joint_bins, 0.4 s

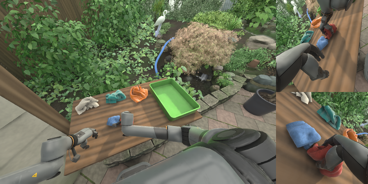R joints 18 25 -62 94 -3 -69 73, 480 -41 21, -10 0 -99, 99 -6 -10, 32, tips 17 23 124, 26 71 125, 6 72 124, -15 70 121. L joints 44 88 -97 134 9 -28 61, 374 191 125, -6 6 -100, -76 64 9, 44, tips 17 -16 123, 26 -77 125, 6 -77 125, -15 -77 121. Torso joints 771. Base. Camera 125 -26 745, 64 -23 -73, -33 -94 0

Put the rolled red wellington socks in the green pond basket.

129 128 129 129 131 126 126 0 129 138 125 127 122 127 128 124 127 128 127 128 128 128 128 128 128 128 128 119 128 128 128 128 128 128 128 128 128 128 128 128 128 128 128 128
